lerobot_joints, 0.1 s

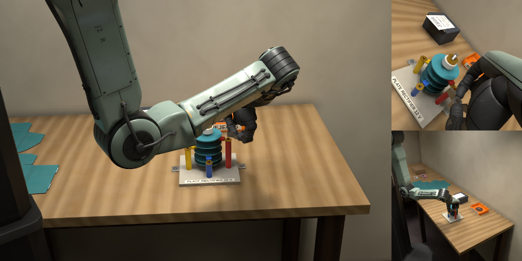R joints 2 1 103 40 -97 -76, 469 120 976, 1 5 -100, 15 99 5, 2, tips 22 40 128, 25 69 131, 8 53 76, -13 51 67. Torso joints 840. Base. Camera -135 -673 1528, 46 76 -47, 84 -54 -5
{"j1.pos": 2.3, "j2.pos": 1.5, "j3.pos": 103.3, "j4.pos": 39.8, "j5.pos": -97.1, "j6.pos": -75.7, "grip.pos": 2, "thumb_x.pos": 21.9, "thumb_y.pos": 40.2, "thumb_z.pos": 128.1, "index_x.pos": 24.8, "index_y.pos": 69.2, "index_z.pos": 130.6, "middle_x.pos": 8.1, "middle_y.pos": 53.5, "middle_z.pos": 76.3, "ring_x.pos": -13.4, "ring_y.pos": 51.3, "ring_z.pos": 67.1, "t1.pos": 840.4, "forward.pos": 0.0, "left.pos": 0.0, "turn_left.pos": 0.0}

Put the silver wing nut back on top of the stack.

{"j1.pos": -3.0, "j2.pos": 0.6, "j3.pos": 109.2, "j4.pos": 39.5, "j5.pos": -97.5, "j6.pos": -67.8, "grip.pos": 0, "thumb_x.pos": 23.4, "thumb_y.pos": 50.1, "thumb_z.pos": 124.1, "index_x.pos": 26.4, "index_y.pos": 59.5, "index_z.pos": 125.8, "middle_x.pos": 8.1, "middle_y.pos": 53.5, "middle_z.pos": 76.2, "ring_x.pos": -13.3, "ring_y.pos": 51.3, "ring_z.pos": 67.0, "t1.pos": 840.4, "forward.pos": -0.1, "left.pos": 0.0, "turn_left.pos": 0.0}
